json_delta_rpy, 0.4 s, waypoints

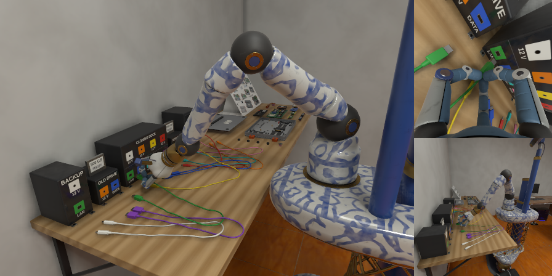R 641 178 41, 77 -4 -64, 27 -88 39, 4, tips 0 -10 133, 8 5 131, -8 6 132. Base. Camera 42 841 494, 43 -83 -34, -89 -45 -4

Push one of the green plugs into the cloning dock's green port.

{"arm": {"position": {"x": 3.6, "y": 0.0, "z": -1.9}, "rotation": {"roll": 0.1, "pitch": 0.0, "yaw": 0.1}, "grip": 0.00, "thumb": {"thumb_x": 0.0, "thumb_y": 2.7, "thumb_z": -1.8}, "index": {"index_x": 0.3, "index_y": 0.2, "index_z": 0.5}, "middle": {"middle_x": 2.6, "middle_y": -3.1, "middle_z": -2.3}}, "base": {"forward": 0.1, "left": 0.0, "turn_left": 0.0}}
